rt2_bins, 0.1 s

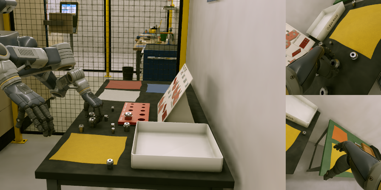R 360 -394 213, 0 0 -100, 96 -28 0, 96, tips 15 -12 123, 21 106 124, 4 106 125, -13 107 122, -28 104 102. L 412 147 36, 0 0 -100, -90 44 0, 33, tips 15 -21 124, 24 -70 125, 6 -69 125, -10 -40 62, -21 -40 56. Base. Camera 721 -1202 554, -5 96 -27, 100 6 2

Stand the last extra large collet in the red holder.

0 128 128 128 128 128 128 0 128 128 128 128 128 128 128 128 128 128 128 128 128 128 128 128 128 128 128 128 128 206 128 128 128 128 128 128 128 128 128 128 128 127 128 128 128 128 128 128
